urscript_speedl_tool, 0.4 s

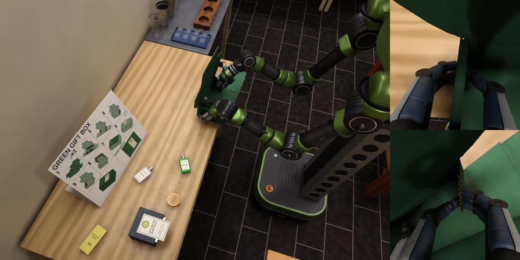R 165 1179 1003, -30 95 11, 79 18 59, 0, tips 0 6 141, 12 21 145, -12 21 145. L 74 1201 826, -57 81 13, 34 10 93, 4, tips 0 18 144, 12 -3 144, -12 -3 144. Base. Camera 2089, 2 85 52, 100 -3 0

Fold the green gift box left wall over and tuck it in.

speedl(in_tool([0.000, 0.000, 0.000, 0.00, 0.00, 0.00]), a=5) # right
rq_move(255) # right
set_thumb([0.000, 0.000, 0.000]) # right
set_index([0.000, 0.000, 0.000]) # right
set_middle([0.000, 0.000, 0.000]) # right
speedl(in_tool([0.001, 0.000, 0.000, 0.01, -0.01, 0.01]), a=5) # left
rq_move(255) # left
set_thumb([0.000, 0.018, 0.010]) # left
set_index([0.000, -0.007, 0.005]) # left
set_middle([0.000, -0.006, 0.002]) # left
set_base([0.000, 0.000, 0.002])
